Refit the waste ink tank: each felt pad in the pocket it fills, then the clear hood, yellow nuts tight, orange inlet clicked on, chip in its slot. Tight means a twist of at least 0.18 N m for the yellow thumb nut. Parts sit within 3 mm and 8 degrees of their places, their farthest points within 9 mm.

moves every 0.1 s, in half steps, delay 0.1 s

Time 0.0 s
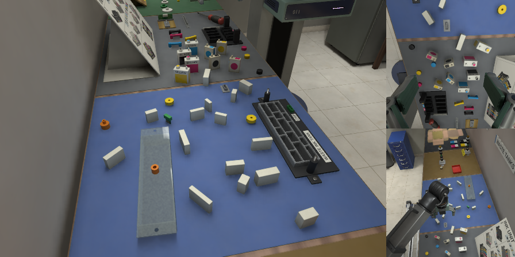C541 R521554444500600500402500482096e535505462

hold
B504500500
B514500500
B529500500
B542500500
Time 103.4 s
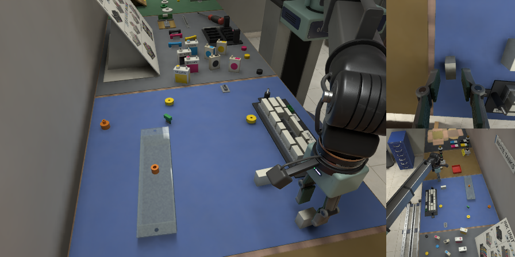C541 R554604314500600500468500595034e563547337

R500516500
R500510500
hold
hold
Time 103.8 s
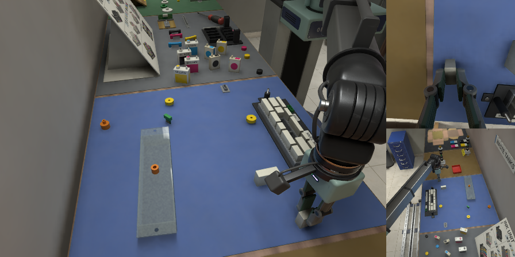C541 R554606314500600500469500595016e563550337

hold
hold
R500504500500500500495
hold
hold
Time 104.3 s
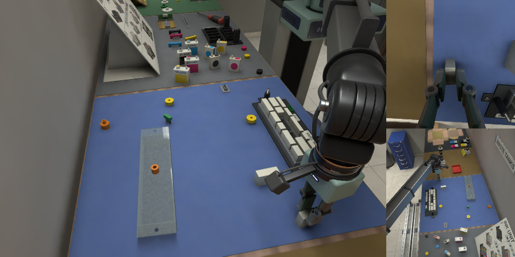C541 R554606314500600500469500595015e563550337

R500482500
R500458503500498500500
R503424519500484500500
R507406542500464500500
R511416575500440500500
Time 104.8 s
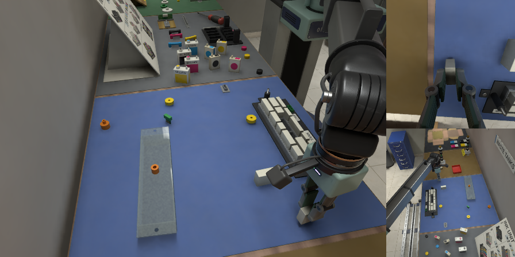C541 R554601315500600500467500594015e563546338

R516440602500424500500
R519466621500414500500
R519484628500408500500
R519494631500406500500
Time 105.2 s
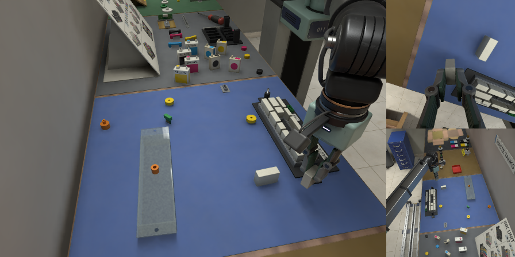C541 R556590328500600500435500576015e566536351

R519498634502406499500
R520502632502406499500
R519504628500408500500
R518510614500418500500
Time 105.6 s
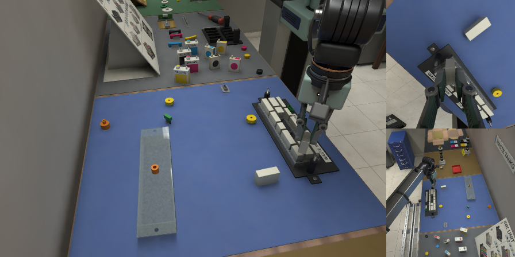C541 R559589347500600500408500540015e569536372

R513518596500428500500
R510526568501444502500
R507528542501460502500
R504522520501476502500
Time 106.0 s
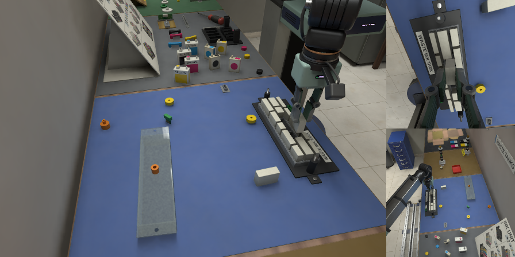C541 R562592366500600499400500493015e572538389

hold
hold
hold
hold
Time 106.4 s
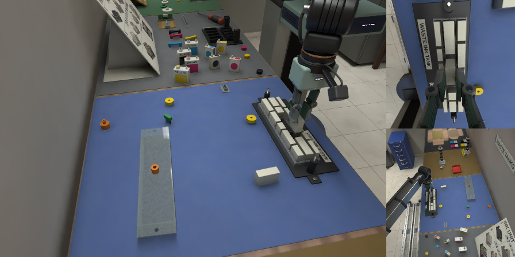C541 R562594368499600500402500482015e573540391

R498512501
R500522503
R498532501
R500536500
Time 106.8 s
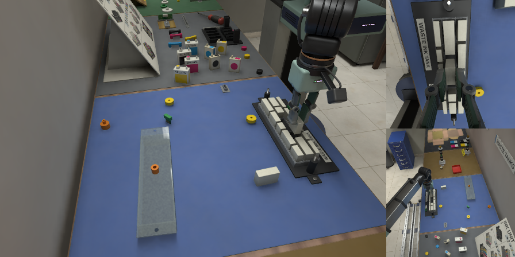C541 R562596369499600500402500482015e573541391

R500534500
R500530500
R500520500
R500514500500500500511
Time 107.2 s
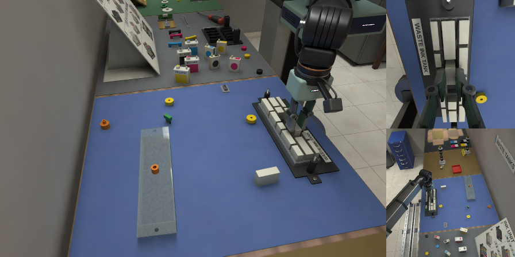C541 R562602369499600500402500482015e573546391

hold
R500506500
hold
hold
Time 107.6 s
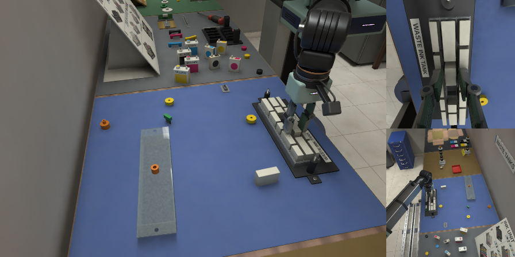C541 R562603369500600500402500482026e573548391

hold
R500488500
R502478499
R502476499
R502484499500500500481
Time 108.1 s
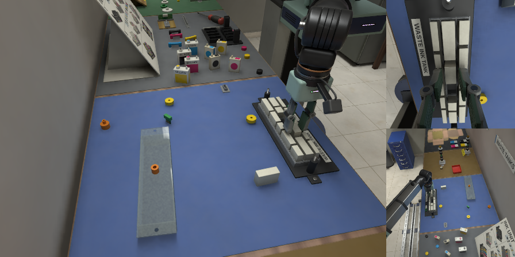C541 R562601368499600500402500482026e573547391

hold
R500500500
R500506500
R500512500
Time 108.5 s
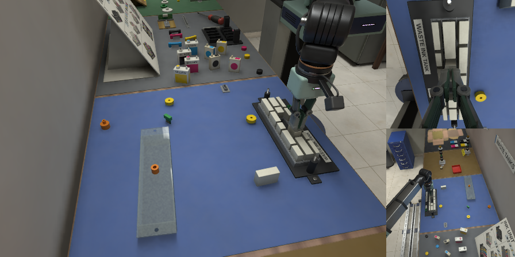C541 R562600368499600500402500482004e573545391

R500518500
R500522500
R500522500
R497518500500500500497
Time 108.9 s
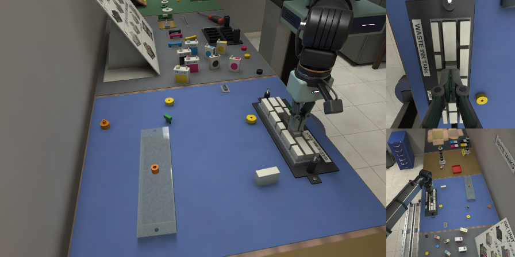C541 R562602368500600500402500482000e573547391

hold
R497508500500500500506
hold
hold
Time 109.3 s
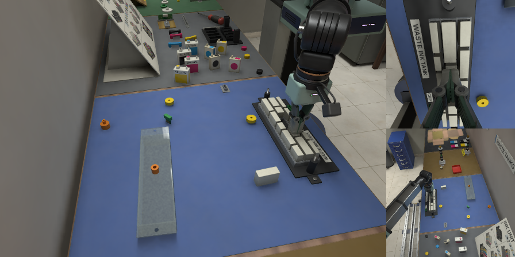C541 R562604368500600500402500482000e573548391

hold
R500504500
hold
hold
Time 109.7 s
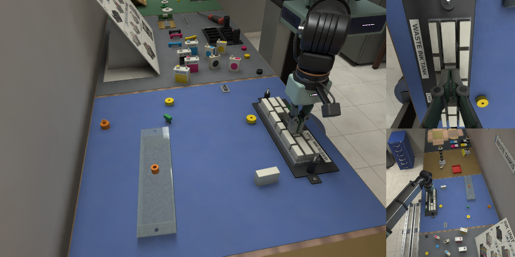C541 R562604368500600500402500482002e573548391

R497484497500500500532
R494468490500506500500
R482458476500530500500
R472460461500556500500
